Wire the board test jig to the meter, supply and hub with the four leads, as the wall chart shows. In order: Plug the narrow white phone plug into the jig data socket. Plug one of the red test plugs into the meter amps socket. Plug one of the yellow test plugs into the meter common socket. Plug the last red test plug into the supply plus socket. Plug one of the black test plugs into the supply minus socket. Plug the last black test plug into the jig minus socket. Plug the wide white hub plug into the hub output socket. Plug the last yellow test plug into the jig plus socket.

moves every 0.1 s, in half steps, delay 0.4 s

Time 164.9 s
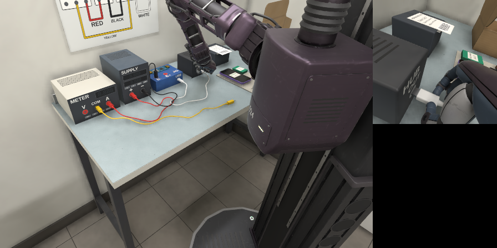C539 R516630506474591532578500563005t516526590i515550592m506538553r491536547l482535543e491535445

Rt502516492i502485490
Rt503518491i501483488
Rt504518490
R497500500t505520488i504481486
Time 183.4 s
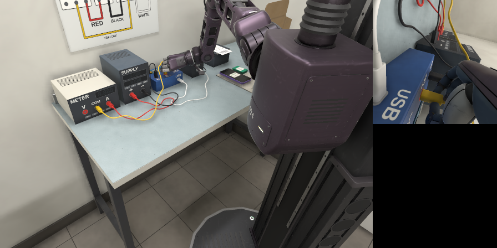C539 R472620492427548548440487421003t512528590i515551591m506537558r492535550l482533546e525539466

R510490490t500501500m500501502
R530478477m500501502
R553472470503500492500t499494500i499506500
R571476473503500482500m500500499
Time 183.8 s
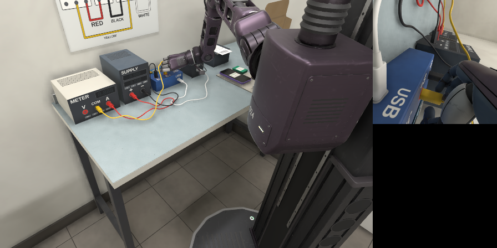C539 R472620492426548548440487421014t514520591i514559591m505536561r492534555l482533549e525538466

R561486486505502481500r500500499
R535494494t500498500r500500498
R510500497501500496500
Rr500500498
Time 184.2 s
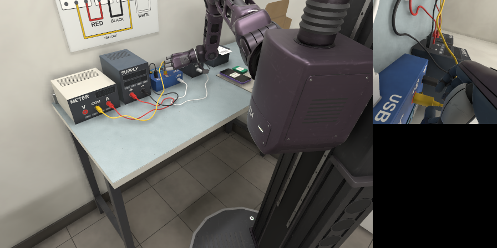C539 R477616489427549548440489421015t514520591i514559591m505537563r492534558l482533550e524533464

hold
hold
hold
hold
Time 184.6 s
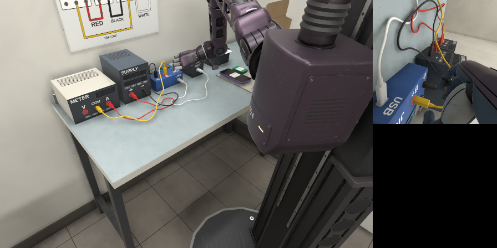C539 R485615487432554550439495421023t513515590i513564591m505537562r492534557l482533550e522529462

R498498499
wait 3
R504468475490508490500t499493501i499506501
R508438456480516480500t499494501
R512420441477522475500t499490507i499511508
R512420441475522473500t500495504i500504503
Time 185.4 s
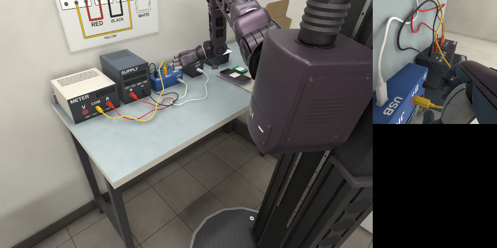C539 R485615487432554549439495421023t514515591i513564591m505537562r492534556l482533550e522528461

R510420444474522475500t500493507i500509509
R510422447474520475500t500494506
R511422446473520472500t500488507i501512506e477428395
R510426450477520475500t503488504i501508502
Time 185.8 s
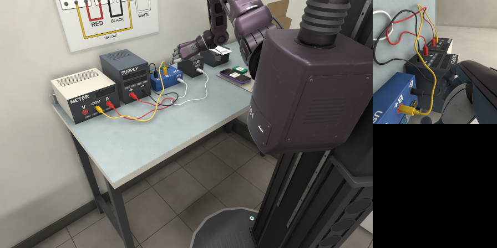C539 R487606481443566549432495427033t513508593i512571594m505537562r492534556l482533550e517516453

R507450465485514484500t500491501i500507500
R502480484492506494500
Ri500501500
hold
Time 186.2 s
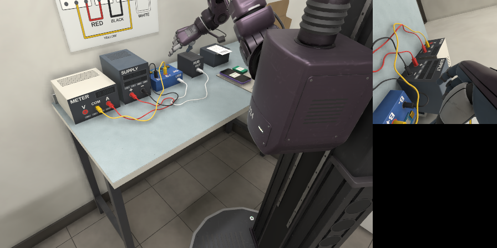C539 R490589469466584542420497440052t513496603i513585604m505537562r492534556l482533550e511499433

hold
hold
hold
hold
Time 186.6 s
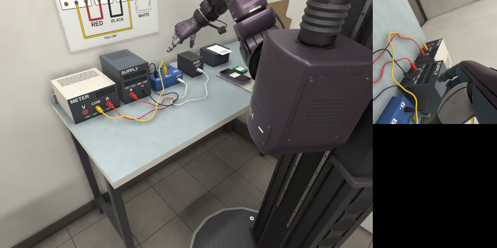C539 R491585466472588539417498444061t513490603i513590604m505537562r492534556l482533550e510494424

hold
hold
hold
hold
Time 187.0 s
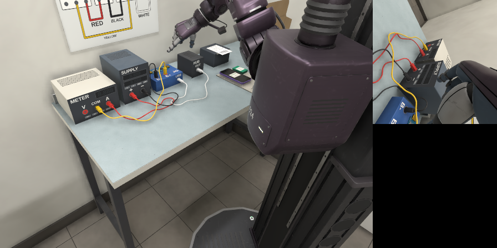C539 R491585466471588539417498444061t513490603i513589604m505537562r492534556l482533550e510494424

hold
hold
hold
hold
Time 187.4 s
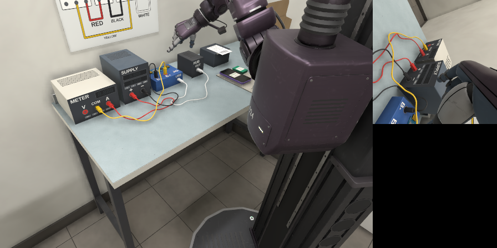C539 R491585466471588539417498444061t513490603i513589604m505537562r492534556l482533550e510494424

hold
hold
hold
hold
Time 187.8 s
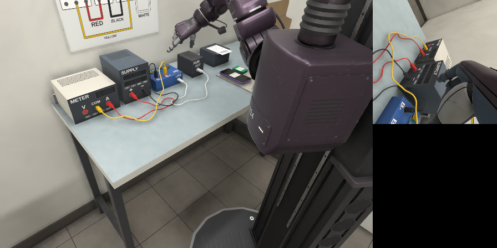C539 R491585466471588539417498444061t513490603i513589604m505537562r492534556l482533550e510494424

done
